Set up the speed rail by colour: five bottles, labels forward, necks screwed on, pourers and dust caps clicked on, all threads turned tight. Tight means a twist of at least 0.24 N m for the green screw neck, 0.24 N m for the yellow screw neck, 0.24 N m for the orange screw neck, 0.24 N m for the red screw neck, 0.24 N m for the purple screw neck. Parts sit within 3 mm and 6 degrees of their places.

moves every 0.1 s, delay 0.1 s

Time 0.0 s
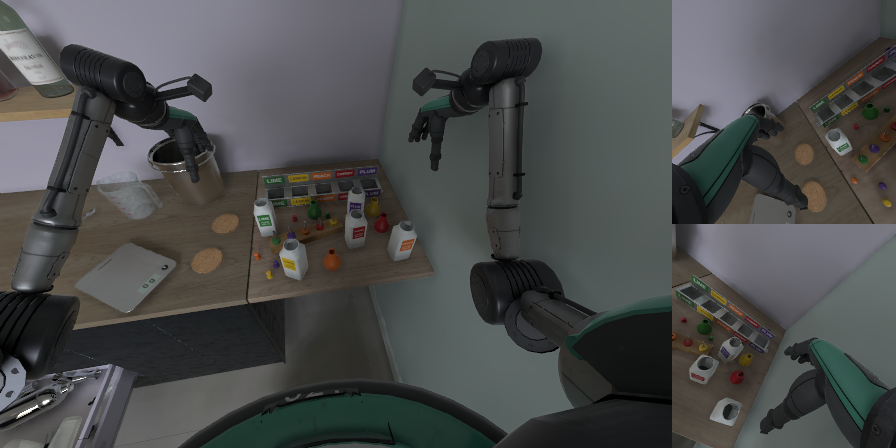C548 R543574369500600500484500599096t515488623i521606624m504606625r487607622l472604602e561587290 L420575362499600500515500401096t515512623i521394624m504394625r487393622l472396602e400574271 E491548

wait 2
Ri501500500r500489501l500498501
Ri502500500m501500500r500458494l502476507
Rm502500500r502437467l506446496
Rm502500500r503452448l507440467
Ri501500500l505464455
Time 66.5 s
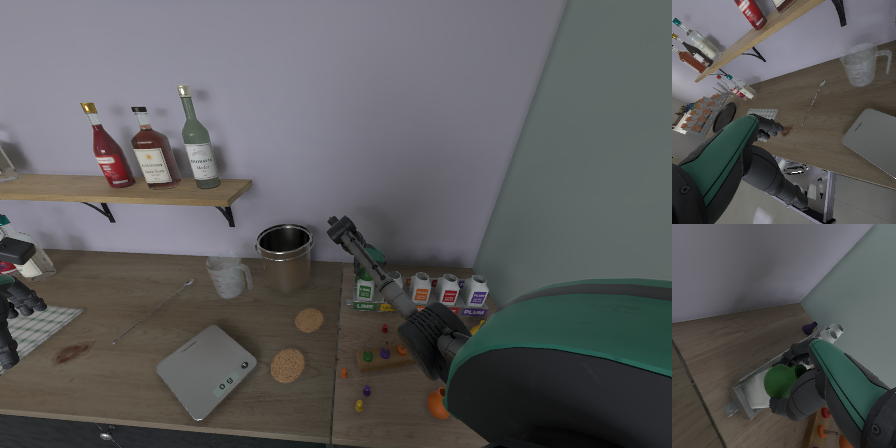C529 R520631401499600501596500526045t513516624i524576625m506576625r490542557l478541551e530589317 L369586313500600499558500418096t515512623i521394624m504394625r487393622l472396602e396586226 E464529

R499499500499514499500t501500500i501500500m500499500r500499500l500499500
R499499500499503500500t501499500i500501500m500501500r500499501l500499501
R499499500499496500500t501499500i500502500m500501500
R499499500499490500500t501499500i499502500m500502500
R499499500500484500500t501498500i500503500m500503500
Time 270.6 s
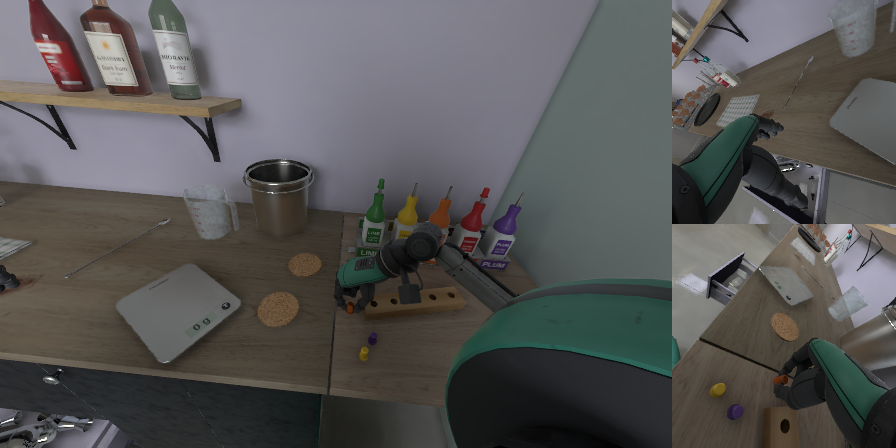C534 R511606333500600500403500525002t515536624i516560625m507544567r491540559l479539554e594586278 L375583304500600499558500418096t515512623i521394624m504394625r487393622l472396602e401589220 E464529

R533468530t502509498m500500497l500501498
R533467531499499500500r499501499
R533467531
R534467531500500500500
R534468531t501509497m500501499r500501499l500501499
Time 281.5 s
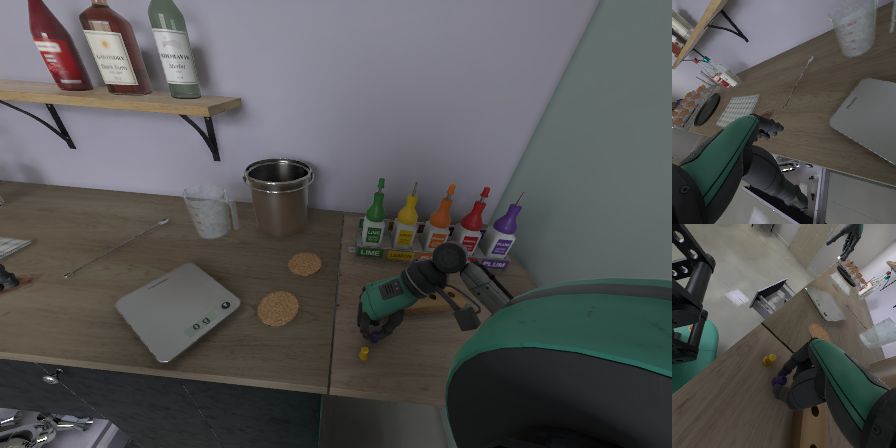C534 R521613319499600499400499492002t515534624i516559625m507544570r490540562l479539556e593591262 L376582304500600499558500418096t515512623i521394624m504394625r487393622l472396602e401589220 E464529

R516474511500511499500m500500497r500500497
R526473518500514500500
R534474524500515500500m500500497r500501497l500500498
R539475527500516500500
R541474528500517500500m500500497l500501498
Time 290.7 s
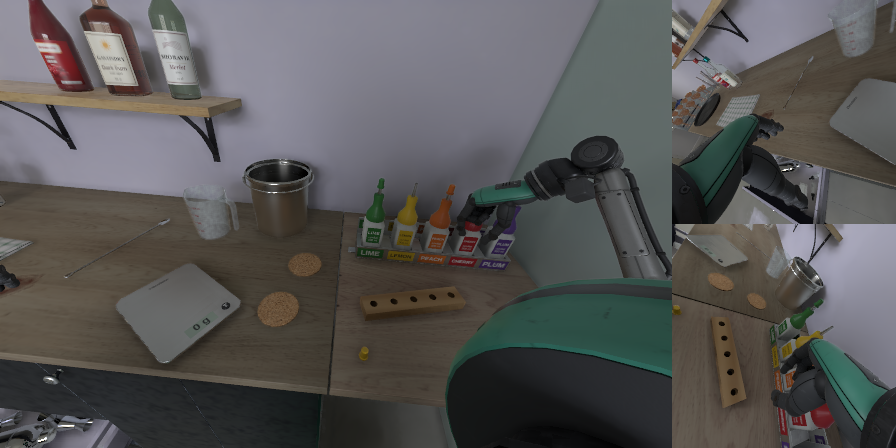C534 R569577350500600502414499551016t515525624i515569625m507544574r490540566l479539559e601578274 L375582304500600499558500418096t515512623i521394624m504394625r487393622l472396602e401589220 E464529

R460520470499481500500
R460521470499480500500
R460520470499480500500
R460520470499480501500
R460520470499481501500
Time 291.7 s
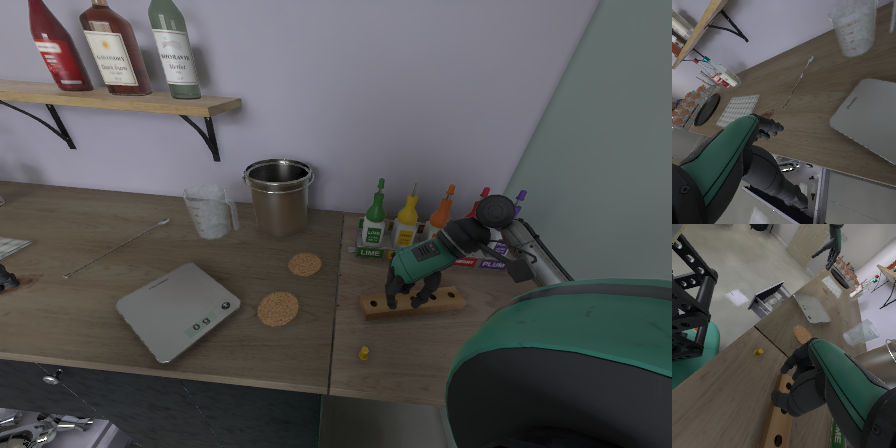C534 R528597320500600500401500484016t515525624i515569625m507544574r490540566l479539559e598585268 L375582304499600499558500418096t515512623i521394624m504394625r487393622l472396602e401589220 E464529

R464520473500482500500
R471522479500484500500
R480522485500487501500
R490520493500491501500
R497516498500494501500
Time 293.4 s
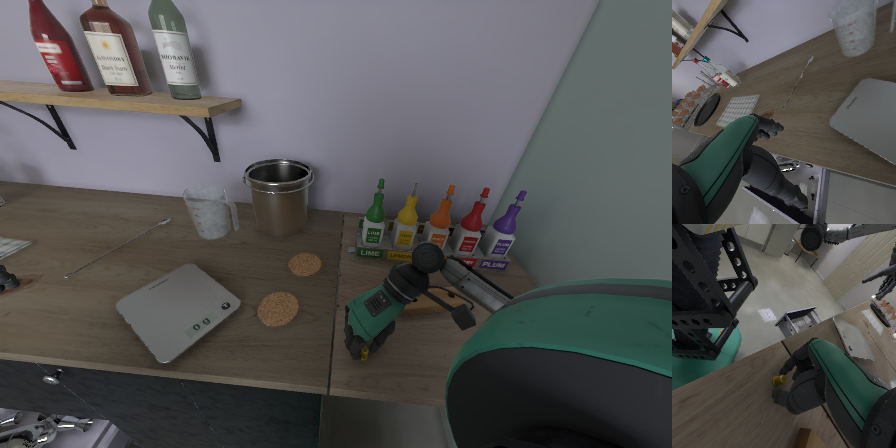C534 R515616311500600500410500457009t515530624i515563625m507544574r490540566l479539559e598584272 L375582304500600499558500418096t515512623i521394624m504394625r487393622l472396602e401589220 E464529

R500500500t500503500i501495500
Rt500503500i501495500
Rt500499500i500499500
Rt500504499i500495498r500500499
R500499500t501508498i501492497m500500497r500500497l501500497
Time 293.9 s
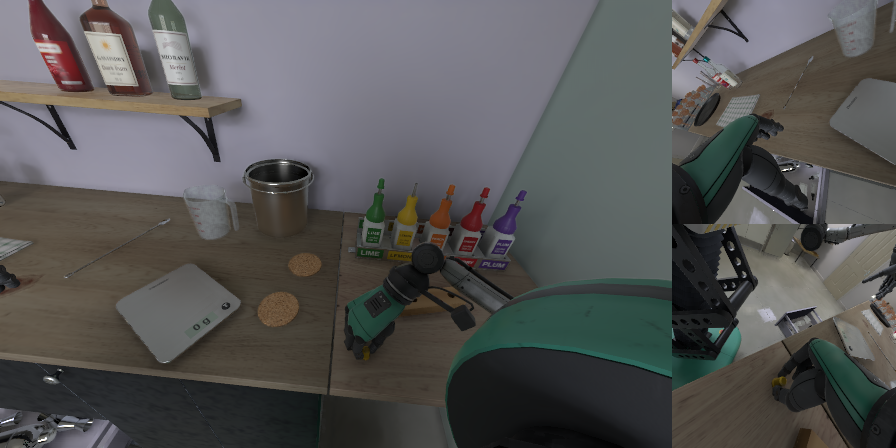C534 R515616311500600500410500457005t515531624i516559626m507544574r490540566l479539559e598584272 L375583304500600499558500418096t515512623i521394624m504394625r487393622l472396602e401589220 E464529

R500493500
R500485501t501509498i501493498m500500497r500500497
R503476508500501500500m500500497r500500497l501500497
R507471517500502500500m500500497
R512469527500502500500i501492497m500500497r499500497l500500498
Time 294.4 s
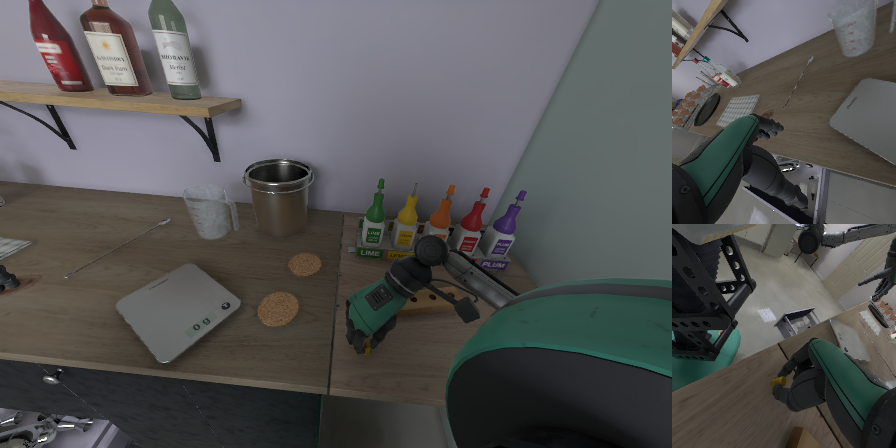C534 R516609313500600500409500457003t515533624i516558625m507544569r491540561l480539555e598583276 L375582304500600499558500418096t515512623i521394624m504394625r487393622l472396602e401589220 E464529

R515468535500502500500m500500497r499500497l500500498
R517468540500502500500
R518468542500502500500m500500497r500501498l500501498
R518468542500503500500
R518467541500503500500
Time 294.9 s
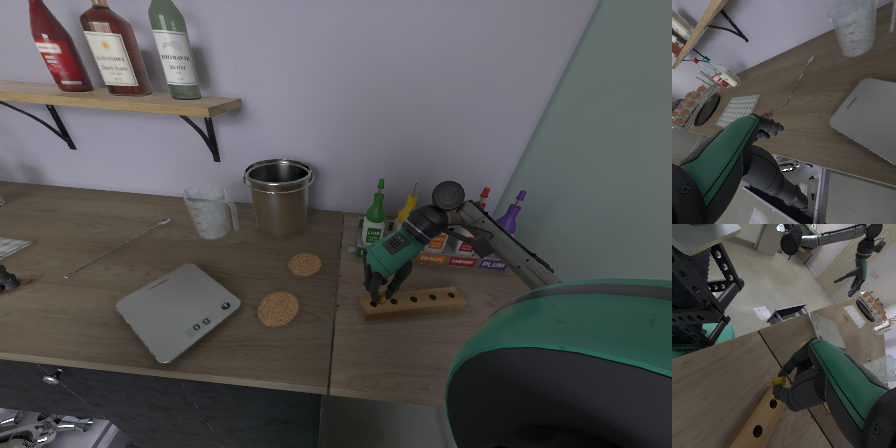C534 R524593332500600500408500461003t515533624i516558625m507544565r490541558l479540552e597575289 L375583304500600499558500418096t515512623i521394624m504394625r487393622l472396602e401589220 E464529

R518467541500502500500m500501498r500501499l500501499e501468526
R517468541500502500500e501463525
R517468541500502500500e500459523
R517467541501503500500r500501499l500501500e499455520
R518467541
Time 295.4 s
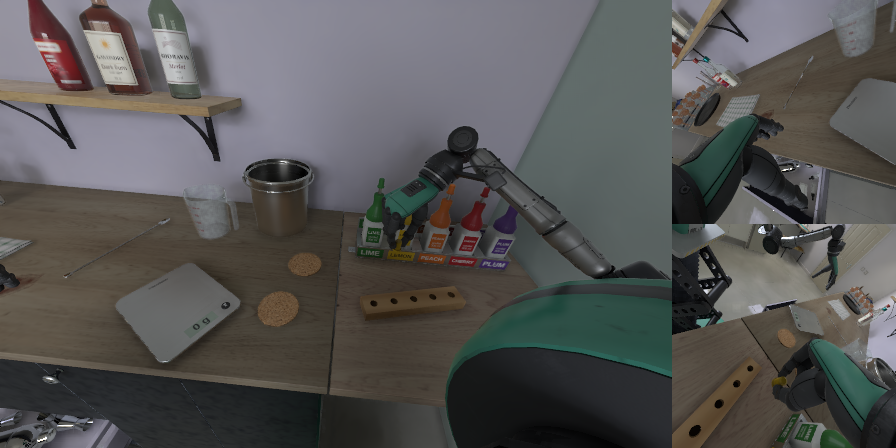C534 R534576353500600499406499465004t515533624i516558625m507545563r490542557l478541551e597555302 L375582304500600499558500418096t515512623i521394624m504394625r487393622l472396602e401589220 E464529

R518468540500502499500
R518468541500503499500
R518467542501503500500
R518467542501503500500
R516468540
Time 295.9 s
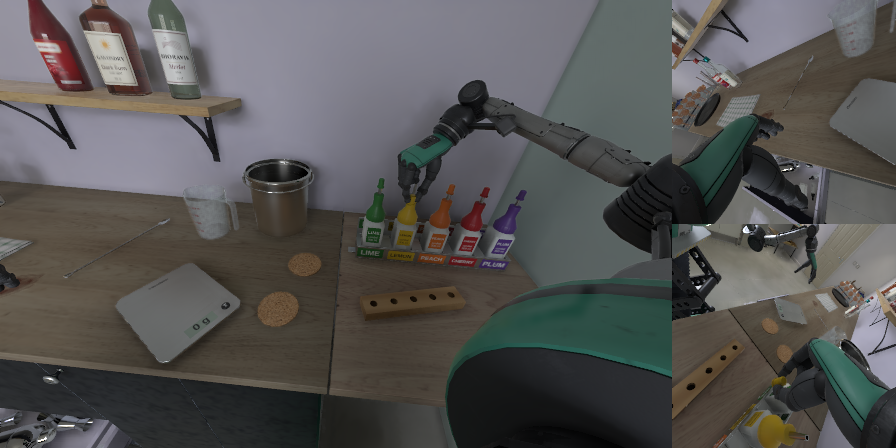C534 R543559375500600499405499469004t515533624i516558625m507545563r490542556l478542551e587521310 L375582304499600499558500418096t515512623i521394624m504394625r487393622l472396602e401589220 E464529

R514473535501502499500
R510481528
R507497517501501500500e477505515
R504510508500501500500e494511507
R504515503
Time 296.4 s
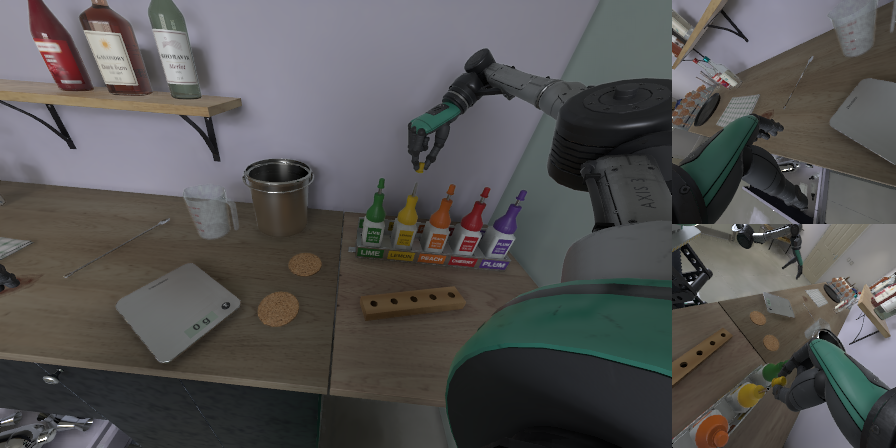C534 R549551389500600500404500472004t515533624i516558625m507545563r490542556l478542551e572517319 L376582304500600499558500418096t515512623i521394624m504394625r487393622l472396602e401589220 E464529

R502511501
hold
R500502499501501500500
hold
R500500499500500500500
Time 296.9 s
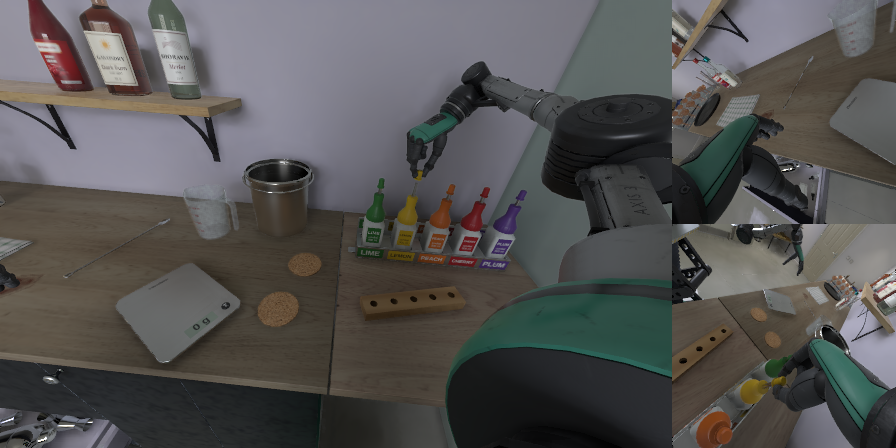C534 R549555389500600500404500473004t515533624i516558625m507545563r490542556l478542551e574518318 L375582304500600499558500418096t515512623i521394624m504394625r487393622l472396602e401589220 E464529

R500499500
hold
hold
R499502499499500499500
R499504499498500499500
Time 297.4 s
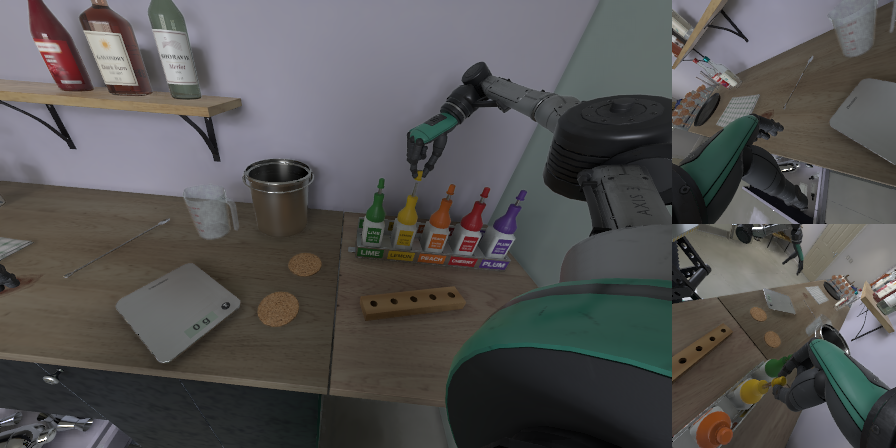C534 R549555389500600500404500473004t515533624i516558625m507545563r490542556l478542551e573518319 L375582304500600499558500418096t515512623i521394624m504394625r487393622l472396602e401589220 E464529

R499507499498500499500
R499508500
R500508500499500499500
R500507499
hold
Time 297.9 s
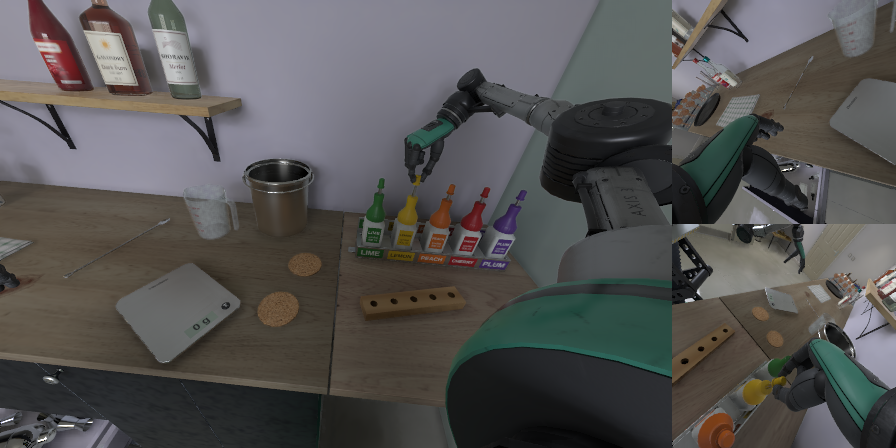C534 R549559389502600497404501473004t515533624i516558625m507545563r490542556l478542551e572519319 L375582304500600499558500418096t515512623i521394624m504394625r487393622l472396602e401589220 E464529

hold
hold
hold
Rt500511497i501490497m500500501
R500500500t501520493i503481493m500499501r500500501l501500501
R500503500t502528488i505473487
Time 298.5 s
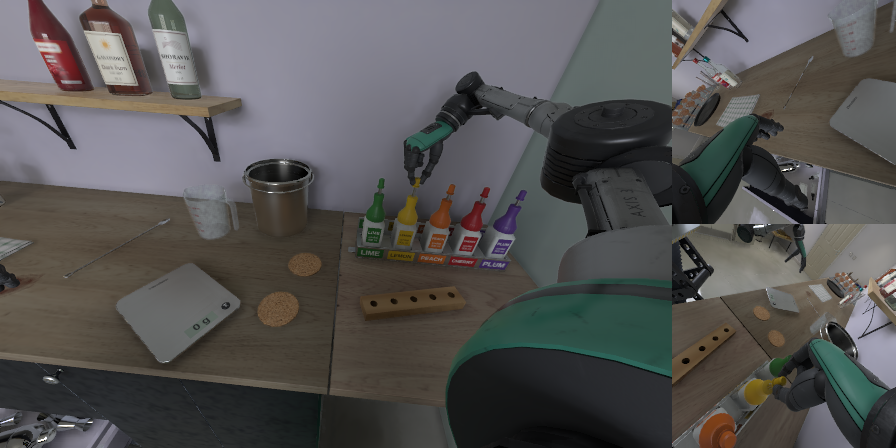C534 R549559389502600497404501473003t515534624i516558625m507545563r490542556l478542551e573520319 L375582304500600499558500418096t515512623i521394624m504394625r487393622l472396602e401589220 E464529

R500506500t503527488r499501500
R501511500t504528488i506471486m500500499
R502514501l500500499
R503515501500500499500r500500499
R504519503
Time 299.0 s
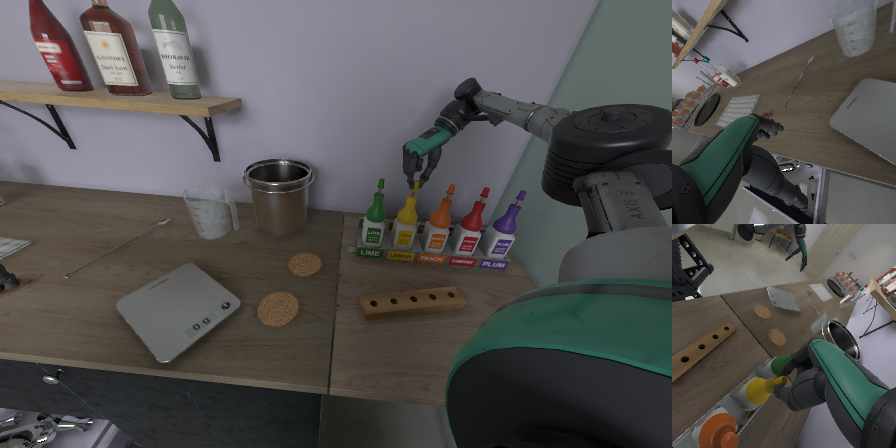C534 R549562389501600497404501473001t514535624i516557625m507545563r490543557l478542551e574521320 L375582304500600500558500418096t515512623i521394624m504394625r487393622l472396602e401589221 E464529

R505522504
R506521504498501498500
R507521504t507524491i505476489
Rt506520493i504479491m500500501l500500501
Rt506515495i503484494r500500501
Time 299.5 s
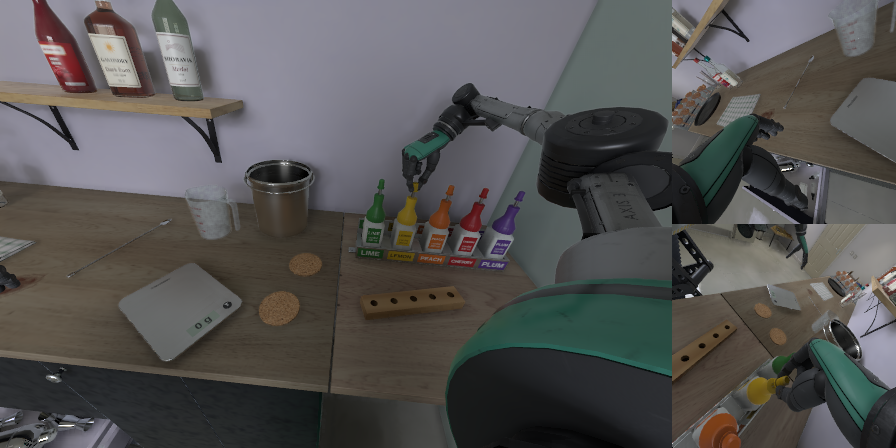C534 R549564390502600497404501473001t511534624i516556625m507545563r490543556l478542551e573522322 L376583304500600500558500418096t515512623i521394624m504394625r487393622l472396602e402589222 E464529

R506520505t505509498i502490497m500500503r500499502l501499502
R506516504499500499500t505506499i501493498m499499504r500499503l501499503
R505511503m499499504r500499504l501499503
R503504502500500500500
R501498500m500500502r500499502l500499502
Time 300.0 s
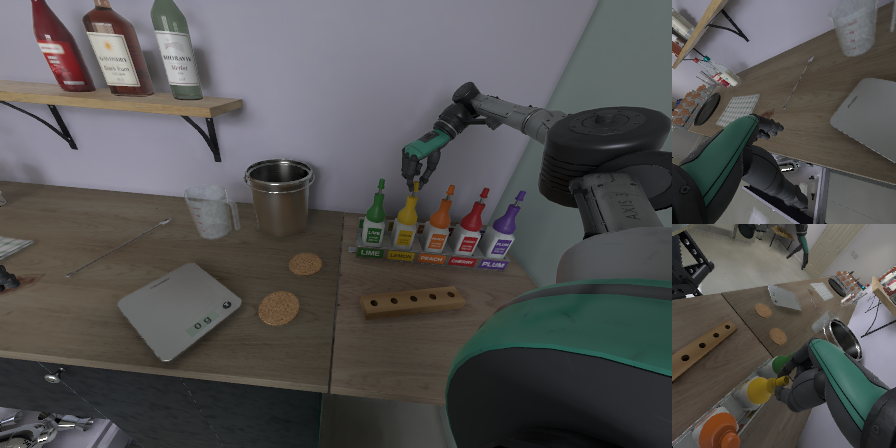C534 R549563389502600497404502472002t512533624i516557625m506543568r490541561l479540555e574521320 L376582304500600500558500418096t515512623i521394624m504394625r487393622l472396602e401589221 E464529

R500495500500500501500m500500502
R500493499t503509498
R499493499t502511497i501492497
Ri501490497
Rt502512496i502489496m500500499
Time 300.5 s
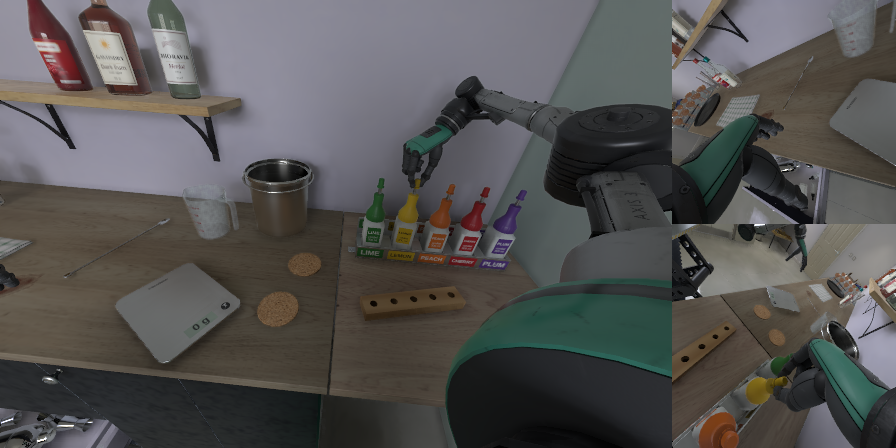C534 R549561389502600498404501472003t513532624i516556625m506543570r490541562l478539556e574520319 L375582304500600499558500418096t515512623i521394624m504394625r487393622l472396602e401589220 E464529

Rt501514496i502488496r500501499l501501499
Ri502487495
R500500500500499500500t502516495i502486494m500500499
R500501499500498500500t503517495i503485494r500500499l500500499
R500502499500496500500t503518494i503484494m500501498
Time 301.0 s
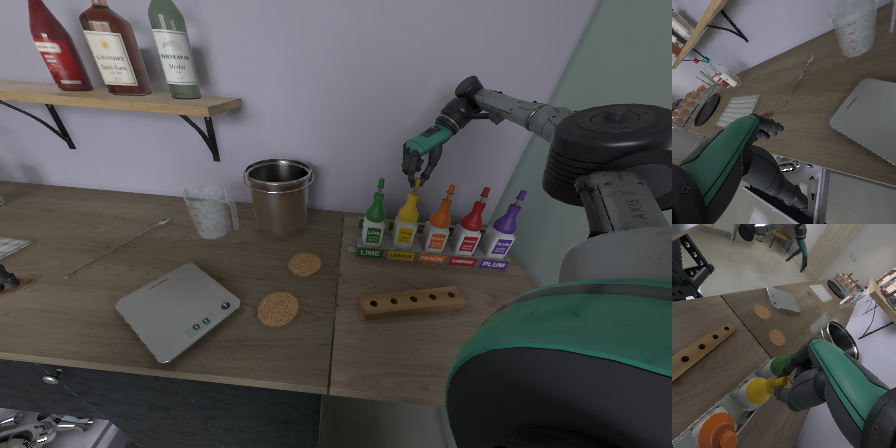C534 R549561389501600498404501471002t512533624i516556625m506544568r490542561l479540555e574520319 L375582304500600499558500418096t515512623i521394624m504394625r487393622l472396602e401589220 E464529

R500503500500494500500
R500503500500493500500t503520493i502482492r500500499l500501499
R499504500500493500500t504521493i503481492m500500499
R500503500500494500500t504522492i504480491r500501499
R500501500500496499500t503517494i501484493
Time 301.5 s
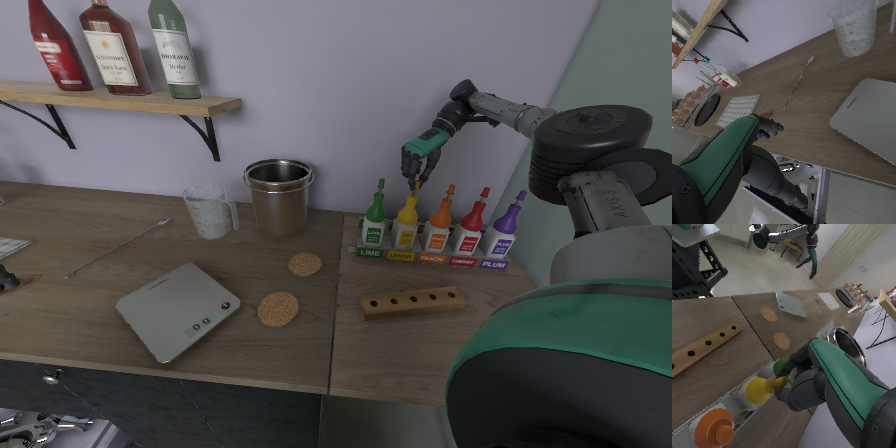C534 R549563389501600498408500461001t513534624i522556626m506544566r490542559l478541554e569522322 L375582304500600499558500418096t515512623i521394624m504394625r487393622l472396602e401589220 E464529

Rt500505498i496493497r500499500
R501500500t500499500i499500500m500500501r500499501
R501500501t501498500i499501500
Rt501498500i499502500
Rt501497500i499502499
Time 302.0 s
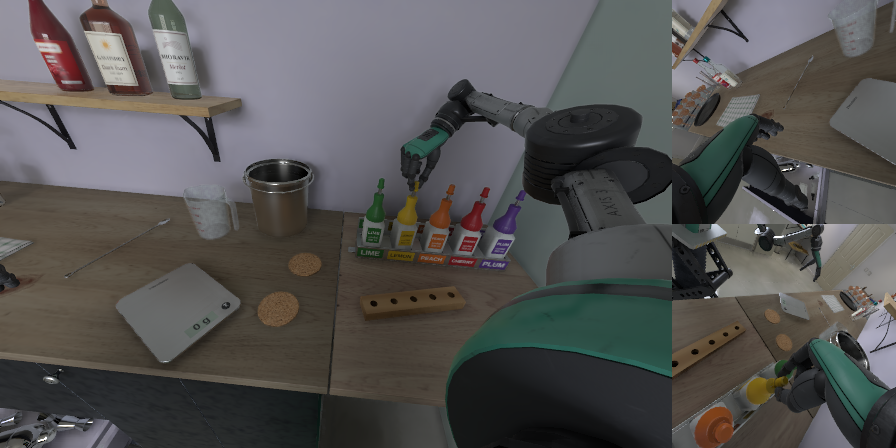C534 R549563389502600498409501459005t512531624i516558626m506544567r490541560l478541553e569522322 L375582304500600499558500418096t515512623i521394624m504394625r487393622l472396602e401589220 E464529

R500499501t501495500i499507499m500500501r500500501l500499501
R500493501t502494500i499511499m500499503r500500502l501498503
R500485499t502499500i499506500m500499504l501499504
R499477495t502496500i499506500m500499504r500500502l500499504
R497473489t501491500i499509500m500500502r500500502l500500502
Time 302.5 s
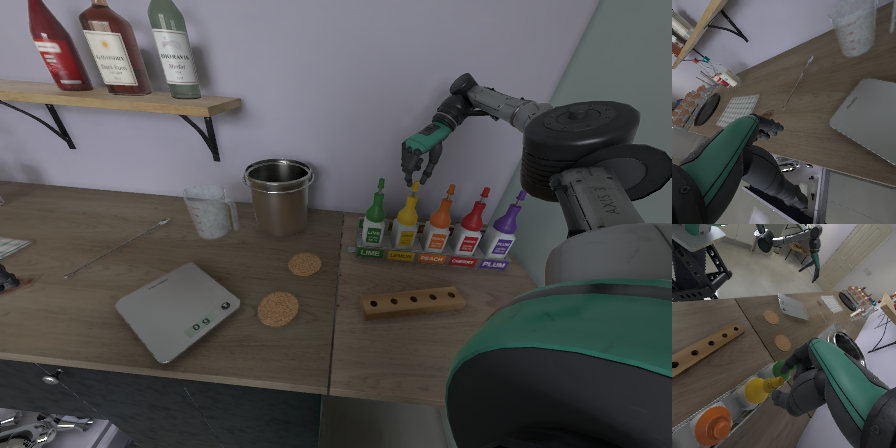C534 R549558388502600498409501459015t514526624i515568625m506543571r490541562l479539558e568520322 L375582304500600499558500418096t515512623i521394624m504394625r487393622l472396602e401589220 E464529

R494477478t501486500i500513500m500500502r500500502l500500502
R492484467t500483500i500516500m500500502r500500502
R490486457t500482500i500517500r500500502e548505470
R487485451t500487500i500513500
R485485449r500499501
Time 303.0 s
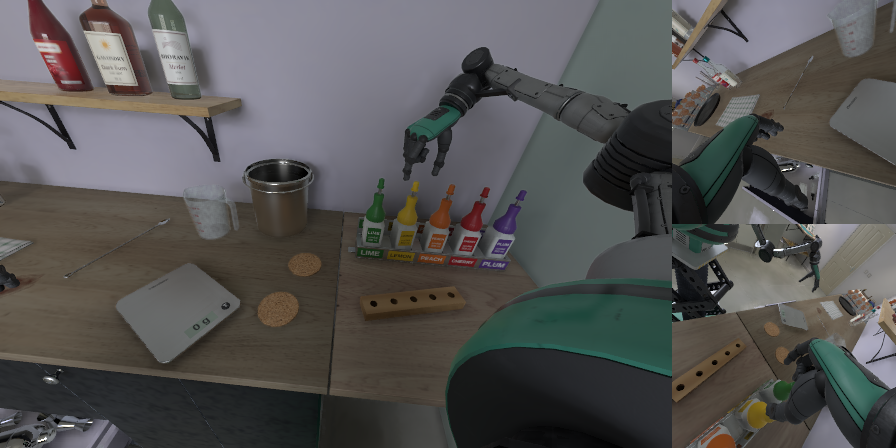C534 R544548371503600498409502459051t514502624i515592625m506543574r490541565l478539559e587520309 L375582304500600499557500418096t515512623i521394624m504394625r487393622l472396602e401589220 E464529

R485485451499500501500
R489488460
R493492473
R497496485
R499498494
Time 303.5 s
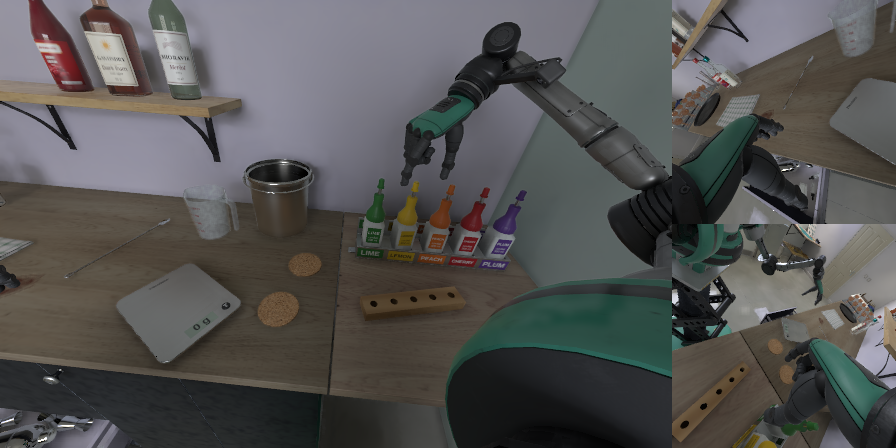C534 R539543353502600498409501459055t515499624i515594625m506543574r490540566l478539559e595533305 L375582304500600499557500418096t515512623i521394624m504394625r487393622l472396602e401589220 E464529

hold
hold
R500500501t500502500i500498500
R502501506500501500500t500507500i500492500
R504502513500503500500t500512500i500487500
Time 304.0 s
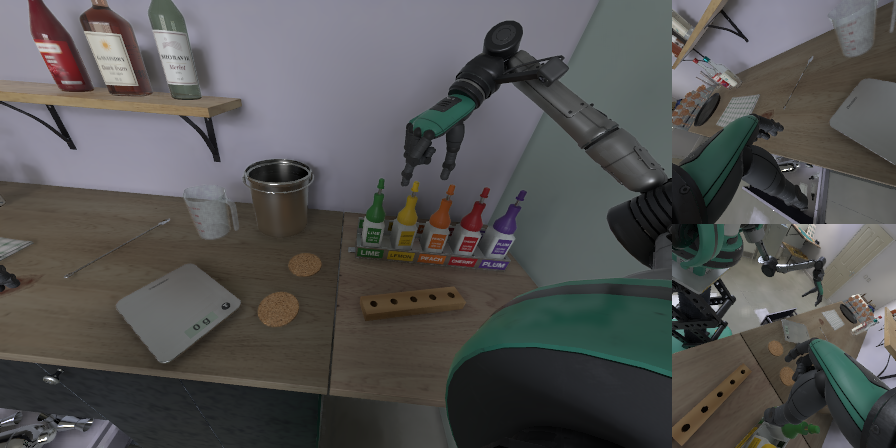C534 R539543354502600498409501460050t515502624i515591625m506543574r490540566l478539559e595533305 L375582304500600499558500418096t515512623i521394624m504394625r487393622l472396602e401589220 E464529

R508504526501506500500t500513500i500486500
R511506537501509500500t500512500i500487500
R513508545501510501500t500511500i500493500
R514509549501511501500i500496500
R515508549502511500500t500501500i500497500
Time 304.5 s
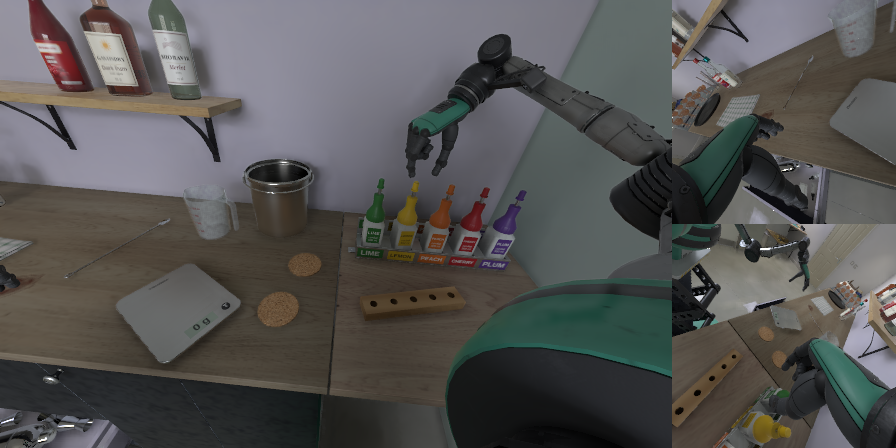C534 R545547373500600498403500474024t514520624i515574625m506543574r490540566l478539559e589521308 L375582304499600499558500418096t515512623i521394624m504394625r487393622l472396602e401589220 E464529

R513508546502511500500t500502500i500497500
R510512535502509500500t501506499i501493499
R507517523502507500500t500501500i500499500
R504518511501505500500t501505499i501495499
R502515504501504500500t500498501i499502501
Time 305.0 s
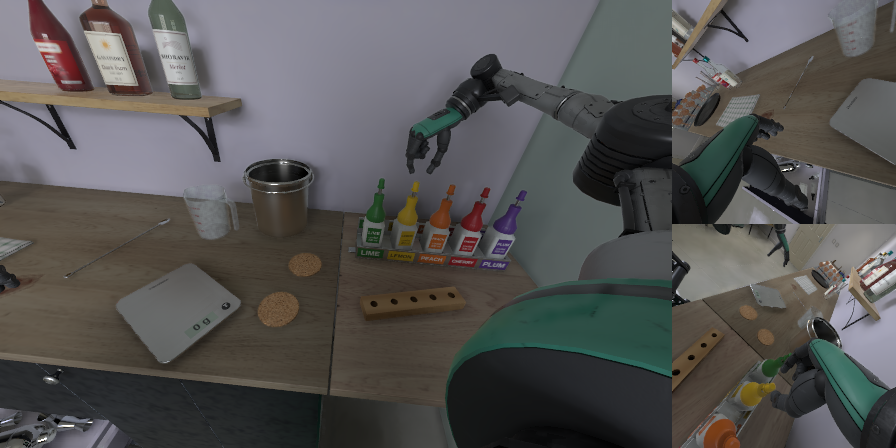C534 R549554388500600499401500488018t515524624i516569625m506543574r490540566l478539559e580518314 L375583304500600499558500418096t515512623i521394624m504394625r487393622l472396602e401589220 E464529

R500509500
hold
hold
hold
R500503500
R500507500
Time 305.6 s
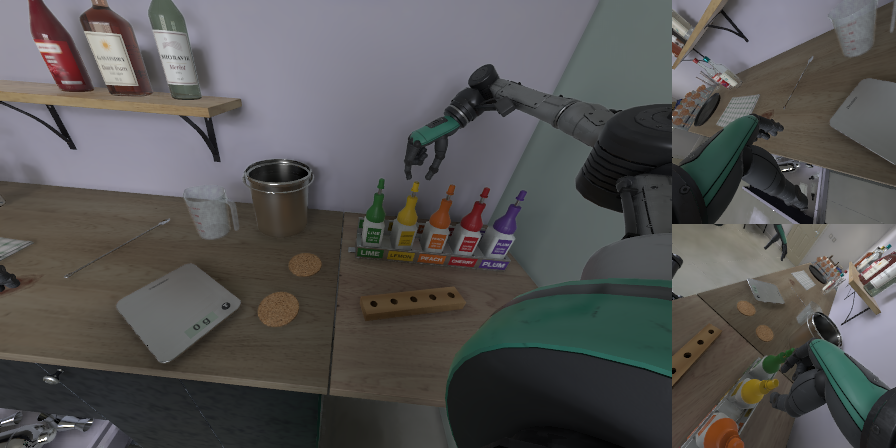C534 R549556389500600500400500490021t515522625i515571626m506543574r490540566l478539559e582519314 L375583304500600499558500418096t515512623i521394624m504394625r487393622l472396602e401589220 E464529

R500511500
R500513500t500505500i500496500
R500511500t500507500i500494500
R500508499t500507500i500493500
R500505499t500506500i500493500
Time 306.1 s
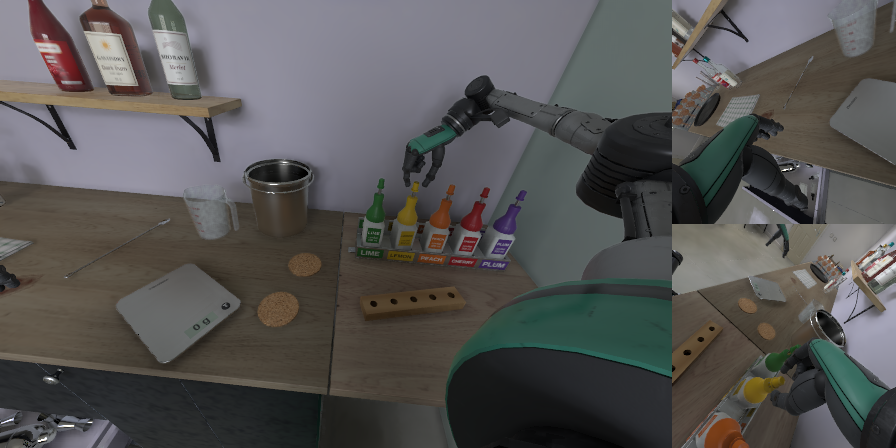C534 R549562389500600500400500490013t515527625i515567626m506543574r490540566l478539559e583521313 L375582304500600499558500418096t515512623i521394624m504394625r487393622l472396602e401589220 E464529

Rt500505500i501493500
Rt500506500i501493500
Rt500506500i501493500
Rt500502499i500497499
Rt500506498i501493498
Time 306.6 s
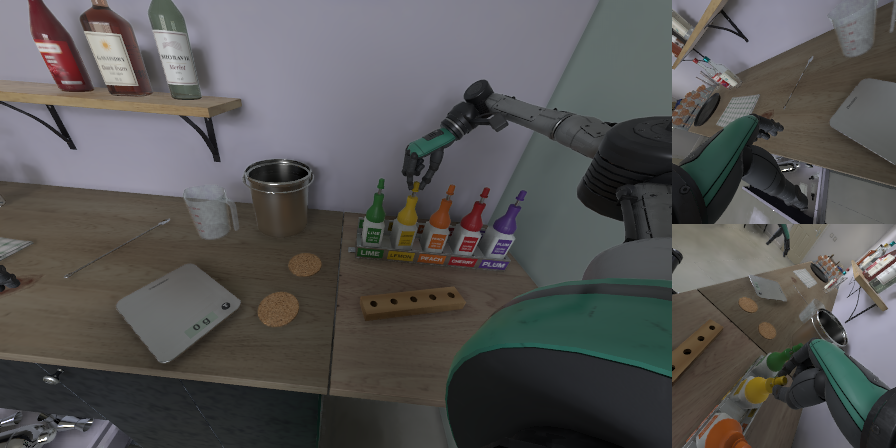C534 R549562389500600500400500490003t515533625i516559627m506543574r490540566l478539559e583522313 L375582304500600499558500418096t515512623i521394624m504394625r487393622l472396602e401589220 E464529

Rt501510496i502489496m500500497r500500497l501500497
hold
Rm500500497r500500497
Rm500500497r500500497l501500498
Rm500500497l500500498
Rm500500497r500500497l500500498
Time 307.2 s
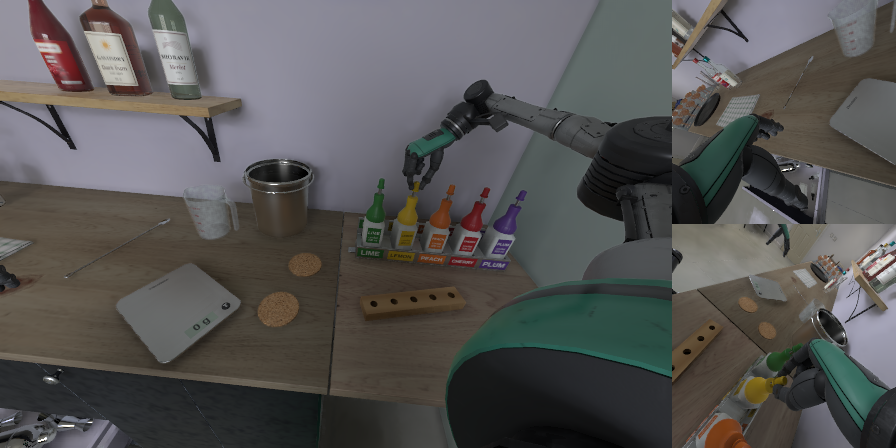C534 R549563389500600500400500490002t515534624i516558626m506543569r490540561l479539556e583522313 L375583304500600499558500418096t515512623i521394624m504394625r487393622l472396602e401589220 E464529

R500499500500504500500t500509498m500500497r500500497l500500498
R500499500500508500500
R501499500500510500500i501491497m500500497r500501498l500501498
R501499499500510500500
R500499499500507500500
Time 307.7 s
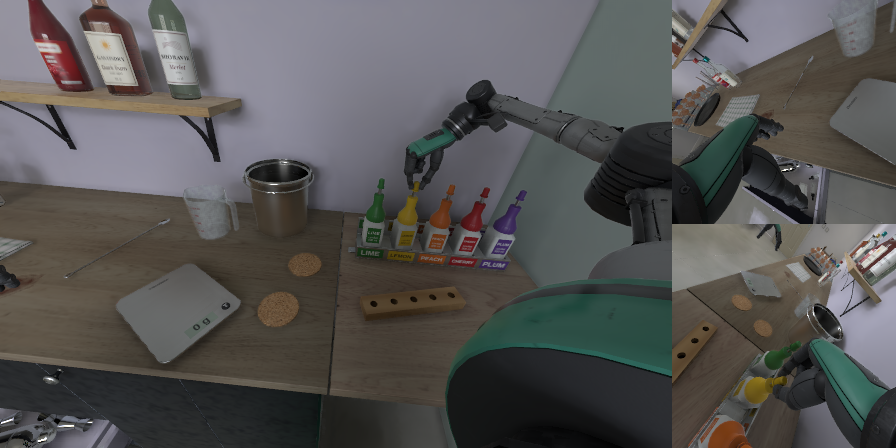C534 R549563389500600500400500501002t515534625i516558626m507544565r491540558l479540553e587524311 L375582304500600499558500418096t515512623i521394624m504394625r487393622l472396602e401589220 E464529

Rm500501498r499501499l500501499
hold
R500499500
Rt503509497r500501499l500501499
R500499500500504500500
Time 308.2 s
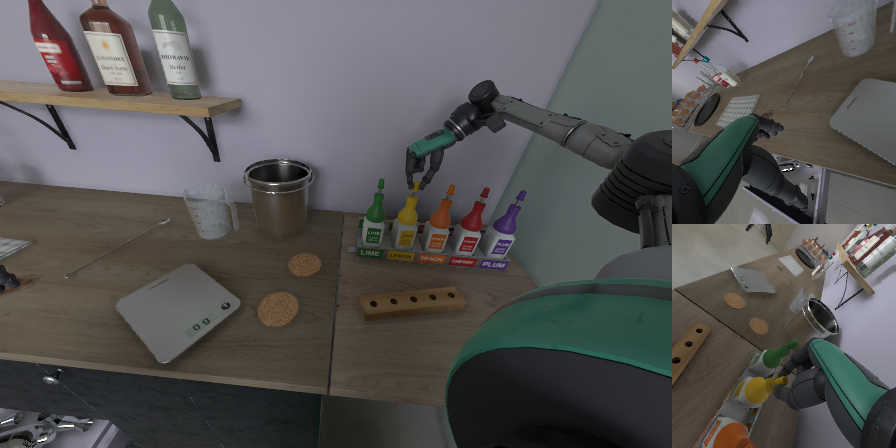C534 R549562389500600500400500505003t514534625i516558626m507545563r490542557l478541551e588524310 L375582304500600499558500418096t515512623i521394624m504394625r487393622l472396602e401589220 E464529

R500499500500508500500
R500500499500510500500
R500500499500510500500
hold
R500499500
